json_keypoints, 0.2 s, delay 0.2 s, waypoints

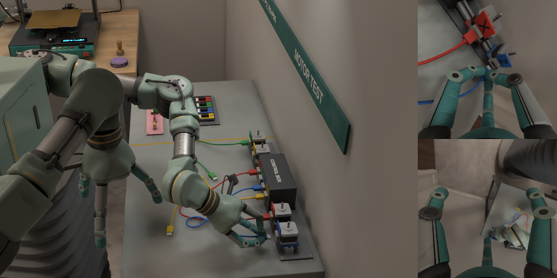R 381 -245 296, 0 0 -100, 0 100 0, 142, tips 0 -82 147, 71 41 147, -71 41 147. L 647 -21 51, 76 14 -64, 63 11 77, 5, tips 0 4 144, 13 -5 145, -13 -5 145. Base. Camera 650 -931 914, -11 83 -55, 99 13 -1
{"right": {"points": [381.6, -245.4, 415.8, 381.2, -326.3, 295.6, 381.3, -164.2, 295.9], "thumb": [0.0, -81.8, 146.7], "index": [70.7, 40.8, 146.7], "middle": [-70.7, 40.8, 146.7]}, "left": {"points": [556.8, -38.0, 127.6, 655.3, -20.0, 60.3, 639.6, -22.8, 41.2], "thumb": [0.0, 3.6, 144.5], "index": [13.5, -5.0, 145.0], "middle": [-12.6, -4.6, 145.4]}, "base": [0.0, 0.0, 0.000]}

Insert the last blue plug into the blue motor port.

{"right": {"points": [381.5, -245.4, 415.7, 381.3, -326.3, 295.7, 381.3, -164.2, 295.8]}, "left": {"points": [559.6, -37.7, 119.9, 662.3, -19.1, 59.9, 651.1, -21.1, 43.5], "thumb": [0.0, -0.2, 142.1], "index": [-7.5, -0.9, 133.0], "middle": [9.4, -0.6, 132.4]}, "base": [0.3, -0.4, 0.000]}
